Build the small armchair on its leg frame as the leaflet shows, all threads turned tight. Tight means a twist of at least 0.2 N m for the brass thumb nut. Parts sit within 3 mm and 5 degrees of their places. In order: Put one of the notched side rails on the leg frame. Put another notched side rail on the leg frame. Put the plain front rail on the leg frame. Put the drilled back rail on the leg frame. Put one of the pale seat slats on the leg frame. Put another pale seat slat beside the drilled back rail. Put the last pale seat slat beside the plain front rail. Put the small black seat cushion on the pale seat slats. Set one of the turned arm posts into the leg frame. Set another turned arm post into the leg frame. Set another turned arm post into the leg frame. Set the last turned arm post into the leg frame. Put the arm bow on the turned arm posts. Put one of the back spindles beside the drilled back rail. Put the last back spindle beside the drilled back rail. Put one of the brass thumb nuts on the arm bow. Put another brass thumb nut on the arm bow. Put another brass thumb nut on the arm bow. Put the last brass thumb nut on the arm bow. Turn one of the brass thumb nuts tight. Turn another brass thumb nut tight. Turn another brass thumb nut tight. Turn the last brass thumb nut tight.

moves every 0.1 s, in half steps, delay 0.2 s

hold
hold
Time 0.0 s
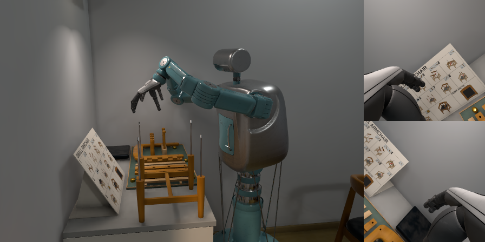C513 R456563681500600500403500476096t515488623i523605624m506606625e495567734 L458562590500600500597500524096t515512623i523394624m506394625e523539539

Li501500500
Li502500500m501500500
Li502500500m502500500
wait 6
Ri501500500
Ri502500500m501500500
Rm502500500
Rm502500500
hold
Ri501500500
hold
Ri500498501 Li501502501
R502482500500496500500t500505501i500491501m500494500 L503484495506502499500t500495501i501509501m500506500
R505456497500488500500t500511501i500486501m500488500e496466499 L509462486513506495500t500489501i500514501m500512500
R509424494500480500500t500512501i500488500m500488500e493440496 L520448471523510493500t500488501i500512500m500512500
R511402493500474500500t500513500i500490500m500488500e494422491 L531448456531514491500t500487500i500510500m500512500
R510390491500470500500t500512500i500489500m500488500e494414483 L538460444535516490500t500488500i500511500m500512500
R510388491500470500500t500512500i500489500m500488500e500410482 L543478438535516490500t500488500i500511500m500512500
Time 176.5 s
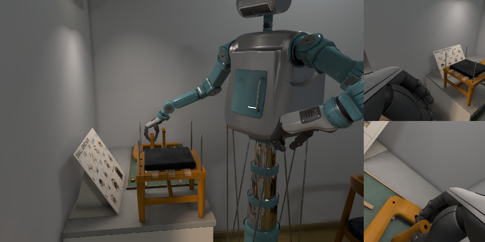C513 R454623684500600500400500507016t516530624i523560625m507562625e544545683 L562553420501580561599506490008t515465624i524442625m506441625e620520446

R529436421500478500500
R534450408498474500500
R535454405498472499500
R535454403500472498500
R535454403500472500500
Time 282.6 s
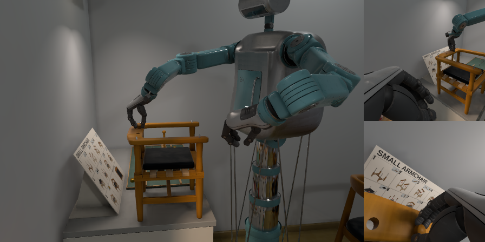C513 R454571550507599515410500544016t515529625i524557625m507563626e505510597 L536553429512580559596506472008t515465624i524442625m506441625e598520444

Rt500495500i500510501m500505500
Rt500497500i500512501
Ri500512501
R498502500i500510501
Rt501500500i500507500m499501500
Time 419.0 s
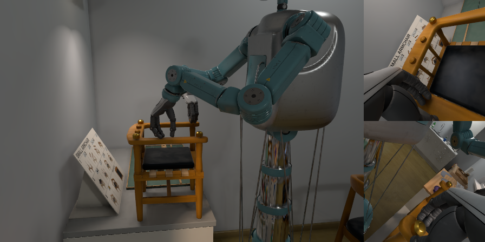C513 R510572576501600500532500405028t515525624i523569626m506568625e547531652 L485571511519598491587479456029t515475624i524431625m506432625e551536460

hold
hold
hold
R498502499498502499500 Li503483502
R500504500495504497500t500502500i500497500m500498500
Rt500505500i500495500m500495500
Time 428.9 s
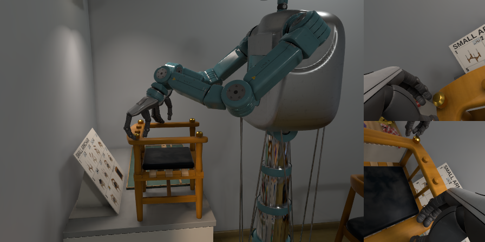C513 R480571576518598511419521445025t515525624i523564624m506567624e538533637 L461569506500600500588500548029t515475624i524432625m506431625e543535477

Rm501509504 L470502546502500500500
Ri503521502 L474502554i501505499
Ri503522502m501510503 L487502550i500507499e485486530
R505530503 L495500548i500503499m500506499
Ri503523502m501510504 L481502508i499500500m500509498
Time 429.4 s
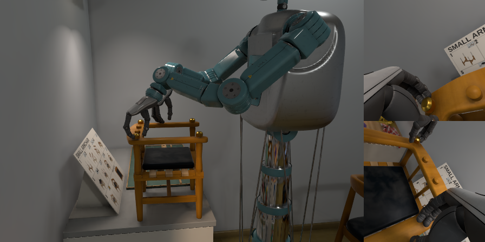C513 R480571576518598512419521445026t515525624i523565625m506567625e538533637 L459570513500600500587500549032t515475624i524430626m506427626e540533484

R503530503i503523502 L459502458i500499500m500510497
Ri503523502 L469502438
L498502447m500501500
R503530503i503523502 L508502455m500498501
L501504451t496495499m500497501
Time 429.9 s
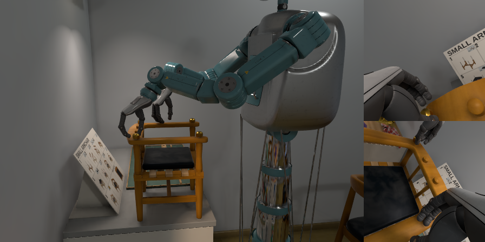C513 R480571576518598512419522445027t515525624i524567625m507569625e538533637 L454570511500600500587499549028t516477625i524432625m507434624e537530484

R502530501 L517504475t496492499
Rm500508503 L547504516t498493499
Ri504523501 L536504539t500498500
L496502542t501501500
R500528502 L472504546
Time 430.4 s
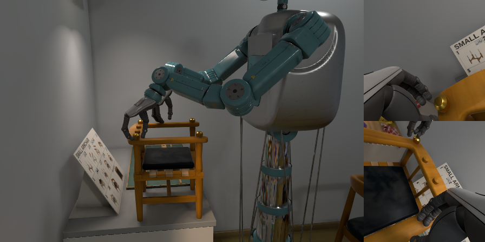C513 R481571576518598512419522445028t515525624i523568625m507569626e538533637 L461570506500600500587500549027t514474624i524432625m507432625e542535477

L472502554
Rm500508503 L485500551i500507499
L495500548m500505499
L481502508i500501500m500509498
Rm500508502 L459502458i500499500m500509497e486478483
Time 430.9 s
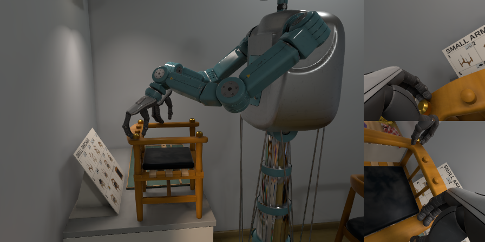C513 R481570576518598512419522445029t515525624i524569625m506569626e538533637 L458570515500600500587500549032t515475624i524432625m507424627e539532486

Rm500507502 L469502438m500505498
Ri503519501 L498502447m500501499
Rm500506502 L508504455m500498501
L501506451t495496499
Ri503518502m500505502 L517506475t495493499
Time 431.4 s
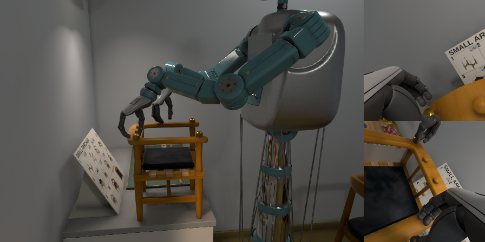C513 R481570577518598512419522445030t515525624i524570625m506570626e538533637 L455569510500600501588500548030t519478625i524432625m507434624e538530483

Ri503517502m500504502 L546504514t498493499
L536504539t500498500
L496502542t501500500
Ri503518501m500504501 L472502546
L474502554i500506499
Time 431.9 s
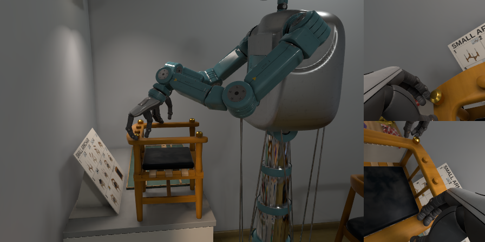C513 R480570576518598511419521445030t515525624i524570626m506570626e538533637 L462570507500600500587500549028t514474624i524429626m507432625e543535478

Ri503518501m500504501 L488502552i500508499
L495500548
L481502508i500500501m500509497
Rm500503501 L462502460i500498500m499509497
L471502439m499503499
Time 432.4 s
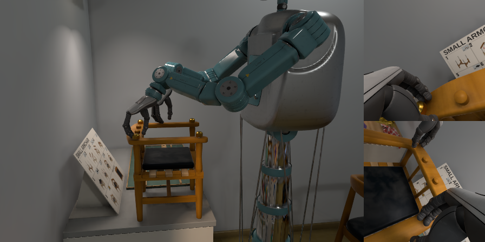C513 R480570576518598511419522445029t515525624i524569625m506570626e538533637 L458570518500600500587500549029t515474624i524433625m507426627e539532487

L498502447i500499500m500500501e508506455
Ri503517502m500502501 L508504455m500498501
L501506451
Ri503516502m500500501 L519504475t495493499
L546504514t498493499
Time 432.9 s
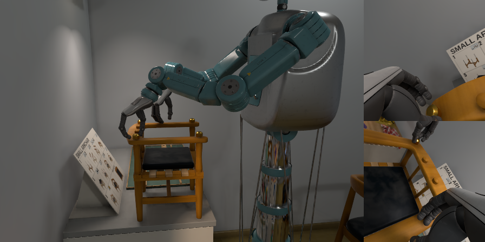C513 R480570576518598511419521445030t515525624i524570625m506571626e538533637 L456570508500600500588500548033t518481625i524431625m506433625e539531481

Ri503517502 L536504541t500498500
L496502542t501500500
R505530503 L474502545
Rm501500500 L475500551t501501500i500506499
Ri503517501 L488500552i500507499
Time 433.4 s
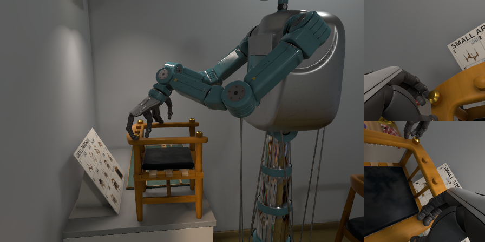C513 R480570576518598511419521445029t515525624i524569626m506569626e537533637 L461570508500600500587500549030t514474624i524427626m506432625e542535479

Ri503518501 L495500550
L482502510i500501500m501510498
L461502458i500499500m500509498
Ri502517502 L471502437m500502499
Rm499501500 L500502447m500499500
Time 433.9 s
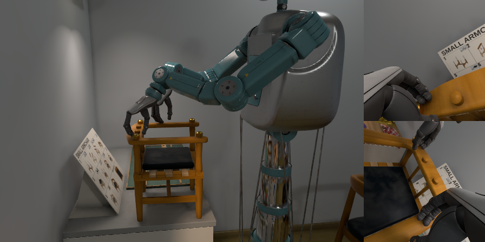C513 R480571576518598511419521445029t515525625i524569625m507569625e538533637 L457570518500600500587500548028t515475624i524433625m507431625e538532488

R505530505 L510502455e513508458
L503504452t494496500
Ri502516502 L517504477t495493499
Rm500499500 L547506516t498493499
R505530505 L536504539t500498500
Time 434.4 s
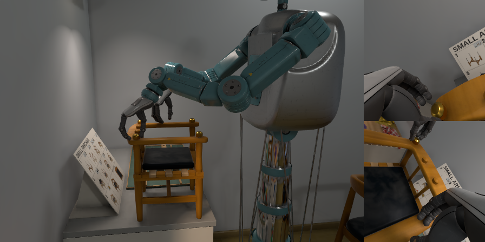C513 R480570576518598511419521445029t515525625i524570625m506569625e538533637 L456570505500600500587500549032t516479625i524432625m507432625e540531479

L496502542t501500500
Ri503517502 L472502548t501501500
L476500553t501501500
L488500552i500507499
L495500548i500503499
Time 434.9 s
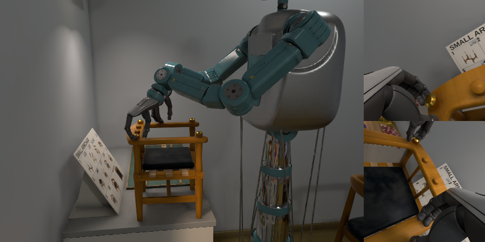C513 R480571576518598511419521445028t515525625i523568625m506568625e538533637 L460571509500600500587500549029t515474624i524426626m507432625e541533482

Ri503518502 L483502508i500501500m500509498
Ri503518502m500501500 L461502458i500499500m499508498
Ri503518502 L471502439m499502499
L498502447m500499500
L510502455
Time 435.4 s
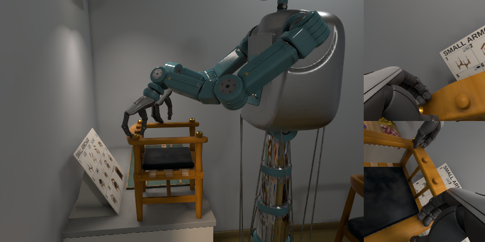C513 R480571576518598511419521445029t515525625i524569625m506568625e538533637 L455570515500600500587500549027t515475624i524433625m507433625e538530487

L501504451t495496499
L503504469t495493499e508504471
L516504496t497493499
L519502510t500498500
L508500508t501500500
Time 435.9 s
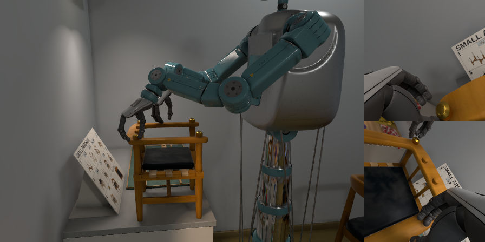C513 R480571576518598511419521445028t515525625i524568625m506569625e538533637 L456570503500600500587500549029t515476624i524432625m507432625e540532478

L499502502
Lt501501500
hold
hold
hold
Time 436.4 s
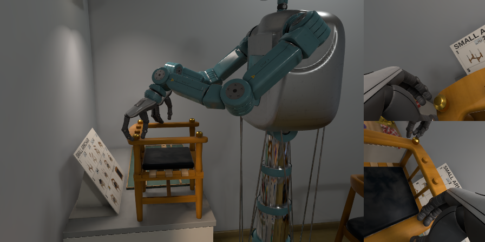C513 R480571576518598511419521445028t515525625i524568625m506569625e538533637 L459570505500600500587500549027t515474624i524432625m507432625e541533477

L494504499
hold
hold
Ri503518503
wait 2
L514502509
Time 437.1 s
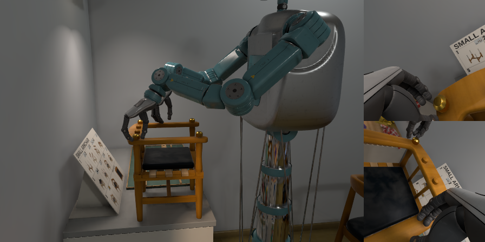C513 R480570576518598511419521445028t515525625i524568626m506569625e538533637 L459571504500600500587500549027t515475624i524432625m507432625e541533477

Ri503519501 L527502518
L509504529
R505530505i503520501 L480502536
R505530505 L470502548i500502500
Ri503520501 L477502553
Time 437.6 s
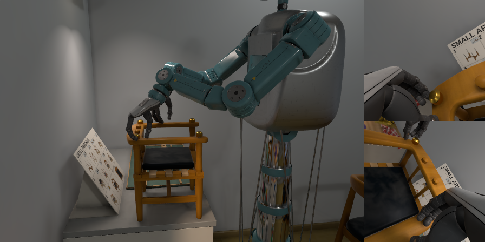C513 R480570576518598511419521445028t515525625i524568626m506569625e538533637 L461571508500600500587500549029t515475624i524429626m507432625e543535478

L491500549i500505499
Ri503520501 L495502540i500502500m500505499
L479502497500502500500i500500501m499508498
L460502452i500499500
L475502438m500502500
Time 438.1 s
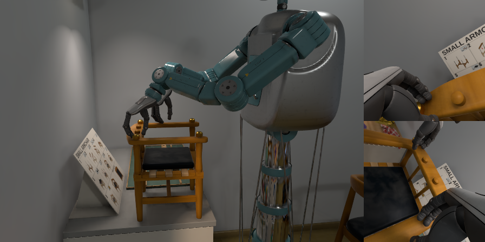C513 R480570576518598511419521445029t515525625i524569625m506569625e538533637 L458571518500600500588500548028t515475624i524432625m507430626e539532487

L503504450m500499500
L507504453
L503504452t493494499m500499500
L522502480t494491499e517514469
Ri503517502 L547504518t498492499e524524482
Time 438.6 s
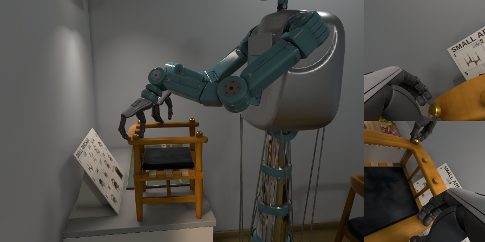C513 R480570576518598511419521445029t515525625i524570625m506569625e538533637 L456571507500600500588500548035t519482625i524432625m506432625e539532481

Ri503518502 L528504541t501499500e508512508
L489502542
L470502546
L477502551
L491500547i500504500
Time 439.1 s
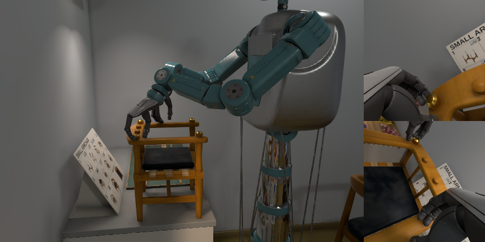C513 R480571576518598511419521445029t515525625i524569625m506569625e538533637 L460571510500600500587500549029t515474624i524428626m506432625e541534479

L495500540i500501500
L479502499m500507499
L463502455m500506499
L477502440
L503502450m500499500
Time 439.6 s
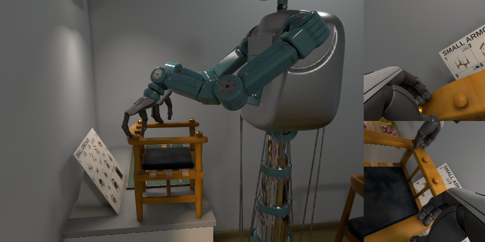C513 R480571576518598511419521445029t515525625i524569625m506569625e538533637 L455571515500600500588500548027t515474624i524432625m506432625e538531487

Ri503517503 L509504453
L503504452t494494499
L520502481t495491499
L543504519t498493499
L526504539t500499500
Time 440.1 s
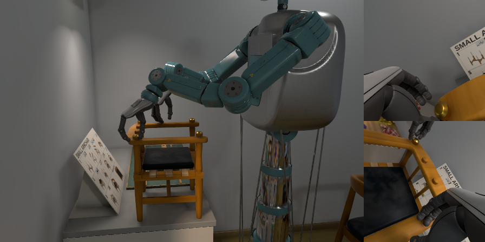C513 R480570576518598511419521445028t515525625i524568626m506569625e538533637 L456571503500600500588500548030t515476625i524432625m506432625e540532479

L489502542t501501500
Ri503518501 L471502544
L477502549
Ri503519501 L489502548i500503500
L495500540i500501500m500504499e489488523
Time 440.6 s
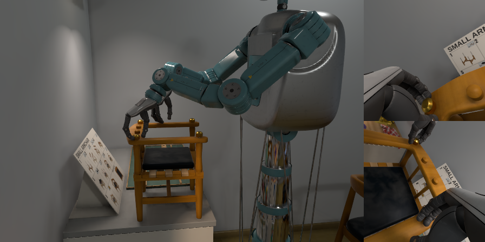C513 R480570576518598511419521445028t515525625i524567626m506569625e538533637 L458571512500600500587500548029t515474624i524431625m506429626e541533482

L481502498
L467502454m500505499
Ri502518501 L480502441m500501500
L505502452
R505530505 L509502453m500499500
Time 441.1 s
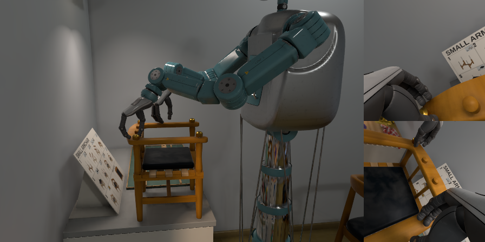C513 R480570576518598511419521445029t515525625i524569626m506569625e538533637 L454571512500600500588500548027t515475624i524432625m506433625e538530486

L501502452t494496499
L506502480t495493499
Ri503517502 L517504519t498495499
L509502539t500499500
Ri503518502 L494502536500496500500t501500500
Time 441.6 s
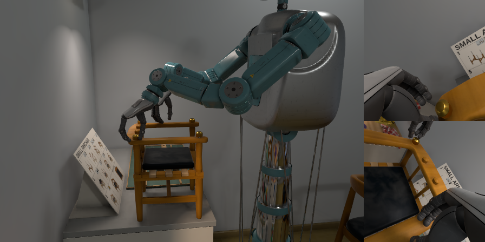C513 R480571576518598511419521445028t515525625i523568625m506568625e538533637 L457571504500600500588500548028t514475624i524432625m506432625e540532478

L488502519500470500500
L492502508500444498500t501501500
L495502503500432498500e469462561
L497502503500434500500e466452549
L498502499498456500500
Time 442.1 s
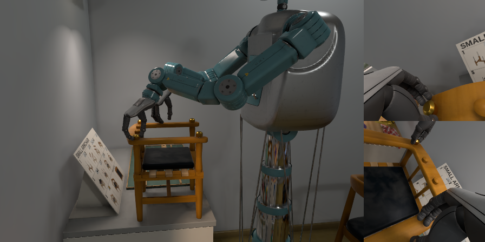C513 R480571576518598511419521445028t515525625i524568625m506568625e538533637 L457571510501600500572499569027t515475624i524432625m506432625e538531488

hold
hold
Ri503518503
L496502501
L496502501500500500500
Ri503518502 L496502501499500502500e497498495
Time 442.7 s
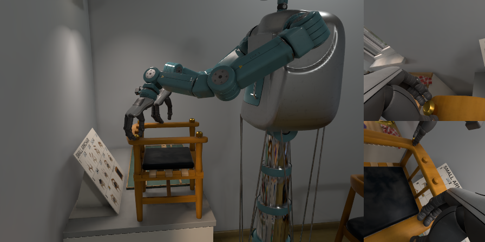C513 R480571576518598511419521445028t515525625i524568625m506569625e538533637 L457571510500600500552500585028t515475624i524432625m506432625e534524495

L496502501497500503500t500496500i500505500m500505500e497496495
L496502501
Lt500496500i500505500m500505500
Lt500496500m500505500
Ri503519501 Lt501495499i499503499m500502499
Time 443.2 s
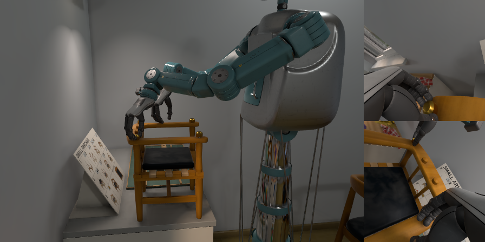C513 R480570576518598511419521445028t515525625i524568626m506569625e538533637 L457571510499600498552502586021t515472624i524436626m506436625e533524494

Lt502484495i498508497m500507496
Lt503474490i498513495m499512494
Lt503473489i498514495m499513494
Lt503473489i498515495m499513494
hold
hold
L496500499
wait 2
L496500499500516500500
L496500499500532500500
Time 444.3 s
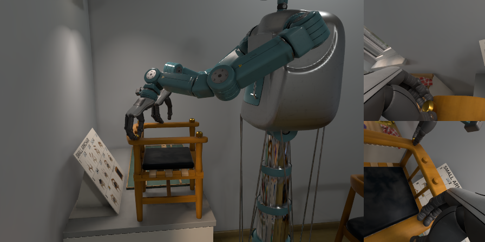C513 R480571576518598511419521445028t515525625i524568625m506569625e538533637 L457571510499600498552502585016t515469624i524438625m505438625e533524494

L496500499500540500500
L496500499500542500500
L496500499500542500500
L496500499500540500500
L496500501502540500500t499474490
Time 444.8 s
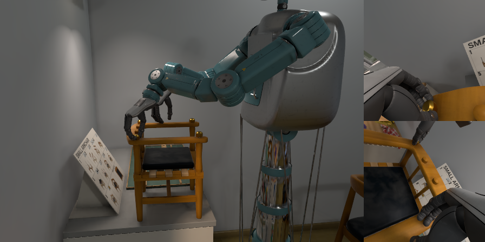C513 R480571576518598511419521445029t515525625i524568625m506569625e538533637 L457571510498600498572503570015t517469624i524438625m505438624e536528486

L496500501502542500500
L496500501500542500500e508500455
L496500501500540500500
L496500501500540500500
Ri503519502 L496500501500540500500
